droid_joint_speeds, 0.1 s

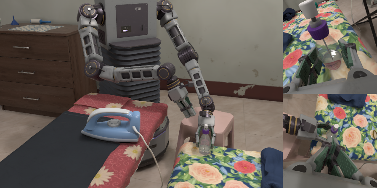R joints 38 11 -43 78 -149 68 4, 701 8 192, 44 32 -84, 57 -82 -1, 0. L joints 38 11 -47 42 -77 18 -76, 772 54 54, 67 -58 -47, -66 -76 -1, 55. Torso joints 147. Camera 1624 -718 781, -82 42 -39, 46 89 -2

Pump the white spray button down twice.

[0.00, 0.00, 0.00, 0.00, 0.00, 0.00, 0.00, 1.00, 0.00, 0.00, 0.00, 0.00, 0.00, 0.00, 0.00, 0.60, 0.000]
